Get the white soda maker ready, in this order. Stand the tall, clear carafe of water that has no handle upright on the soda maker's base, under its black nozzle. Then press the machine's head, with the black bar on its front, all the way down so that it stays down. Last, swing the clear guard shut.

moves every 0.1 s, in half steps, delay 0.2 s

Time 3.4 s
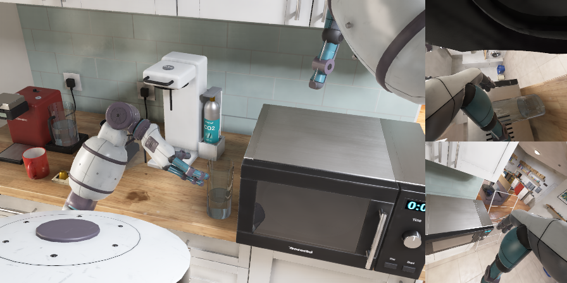C530 R555548395500600501586500550119t521486652i530630654m506630655e564553288 L487661487581553525469502595119t521514652i530370654m506370654e391712447

hold
hold
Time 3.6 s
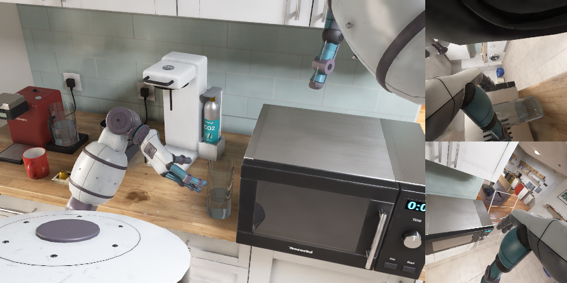C530 R555548395500600501586500550119t521486652i530630654m506630655e564553288 L487664486582553523473500596119t521514652i530370654m506370654e391713445

L502502501
L513512503t500497501i500503501m500504500
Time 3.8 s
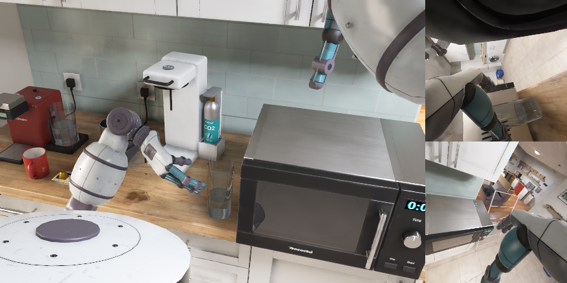C530 R555548395500600501586500550119t521486652i530630654m506630655e564553288 L487664486582553523473500596119t521514652i530370654m506370654e391713446

L526524504t500496501i500505501m500505500
L537534508t500496501m500505500
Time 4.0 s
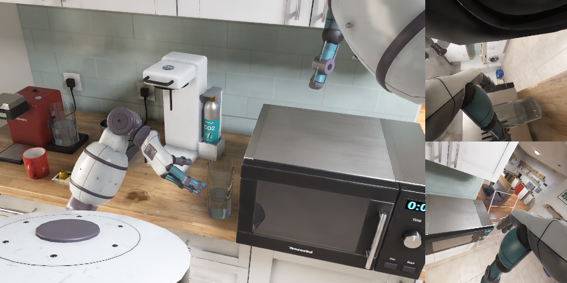C530 R555548395500600501586500550119t521486652i530630654m506630655e564553288 L488665487582553523473500596119t521513652i530371654m506370654e391713446

L546536510t500496501i500505500m500505500
L550532511t500494500i500504500m500505500
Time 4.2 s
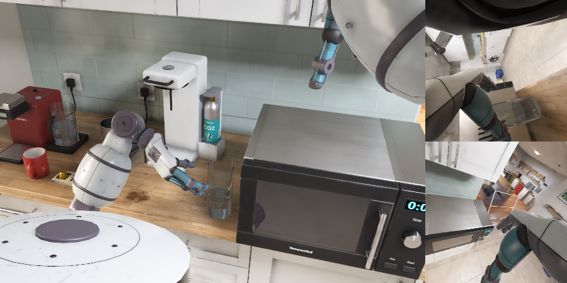C530 R555548395500600501586499550119t521486652i530630654m506630655e564553288 L491668487581553523473500596114t522510653i530375655m506374654e392714445

L552526512i500504500m500505500
L550520513t500496500i500505500m500505500
